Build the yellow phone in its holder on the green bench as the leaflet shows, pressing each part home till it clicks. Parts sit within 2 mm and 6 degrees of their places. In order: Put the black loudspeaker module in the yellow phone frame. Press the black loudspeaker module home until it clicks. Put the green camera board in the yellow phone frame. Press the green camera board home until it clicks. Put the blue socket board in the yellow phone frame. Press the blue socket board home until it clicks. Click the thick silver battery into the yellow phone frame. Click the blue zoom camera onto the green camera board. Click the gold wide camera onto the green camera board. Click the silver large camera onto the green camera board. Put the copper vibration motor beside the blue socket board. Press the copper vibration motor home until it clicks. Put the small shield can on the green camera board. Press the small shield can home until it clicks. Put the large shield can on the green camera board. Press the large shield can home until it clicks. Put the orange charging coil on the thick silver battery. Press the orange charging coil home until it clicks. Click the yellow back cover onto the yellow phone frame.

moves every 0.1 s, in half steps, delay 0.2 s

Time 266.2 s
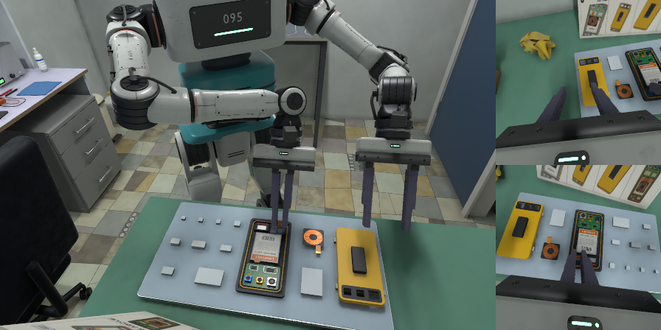C539 R510637361490585449402499519011e444566380 L561625348488579439402500520062e594591457

hold
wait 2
R500508502
R498514502
R498514502
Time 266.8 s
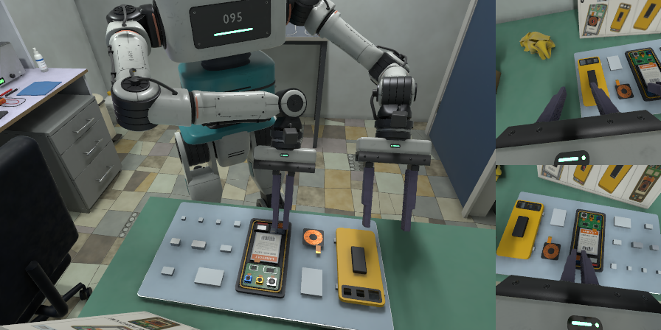C539 R510637361490585449402500519011e444567381 L561625348488579439402500520062e594591457

R500508500
R500504500
R500502500500500500506
hold
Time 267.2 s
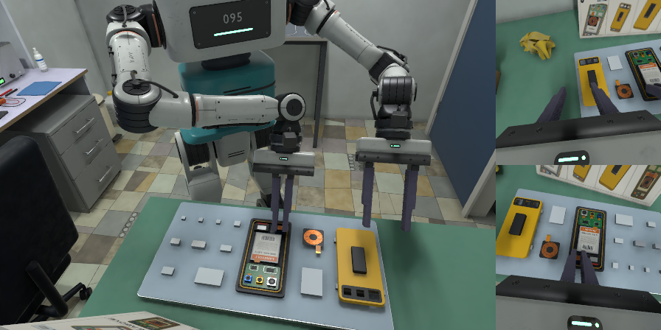C539 R510639361490585449402500519011e444568381 L561626348488579439402500520062e594591457

hold
hold
hold
hold
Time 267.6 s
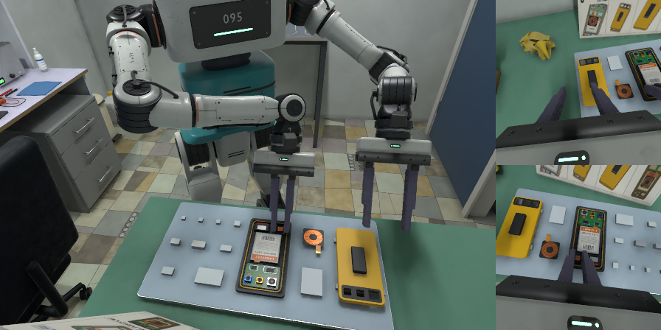C539 R510639361490585449402500519017e444568381 L561626348488579439402500520062e594591457

R500496500
R500494500
R500494498
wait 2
R500500500500500500483
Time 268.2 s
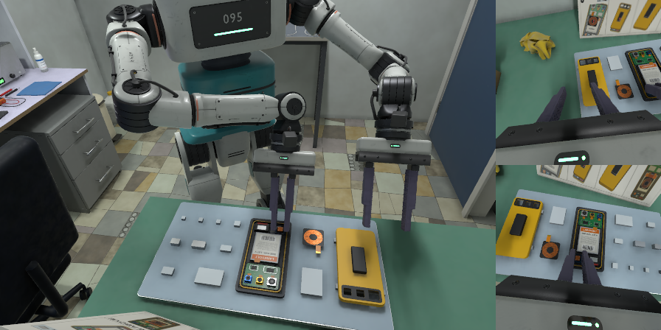C539 R510638361490585448402500519017e444567381 L561625348488579439402500520062e594591457

hold
hold
hold
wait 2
R500502500
